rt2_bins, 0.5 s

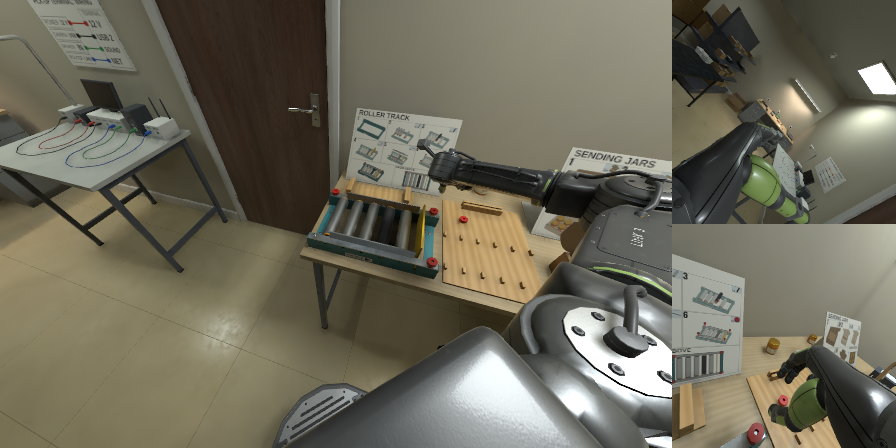R 457 -625 176, 27 -26 -93, -2 -96 27, 38, tips 15 20 124, 24 73 125, 6 73 126, -10 41 66, -21 40 59. L 377 337 624, 99 -15 3, -14 -99 -2, 96, tips 15 12 123, 21 -106 124, 4 -106 125, -13 -107 122, -28 -104 102. Base. Head -26 47. Camera 88 -40 624, 62 -29 -73, -43 -90 0

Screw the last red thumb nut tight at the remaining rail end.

0 130 129 128 128 128 128 154 128 128 128 128 128 128 128 128 128 128 128 128 128 128 128 130 130 127 128 128 128 0 128 128 128 128 128 128 128 128 128 128 128 128 128 128 128 113 113 128 128 128
